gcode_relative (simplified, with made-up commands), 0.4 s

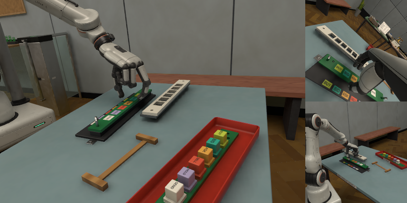R 512 317 913, 1 -7 -100, 98 21 0, 62, tips 21 24 176, 34 108 178, 9 108 178, -14 57 92, -31 56 83. Base. Camera 1041 -253 1182, -56 74 -37, 82 57 -9

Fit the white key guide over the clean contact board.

G91 G1 X52.1 Y61.5 Z15.9 A2.0 B0.3 C-0.5 S68.5
M100 (thumb) -0.1 -3.0 0.0
M100 (index) 0.0 3.9 0.0
M100 (middle) 0.0 2.2 0.1
M100 (little) 0.9 -1.0 1.1
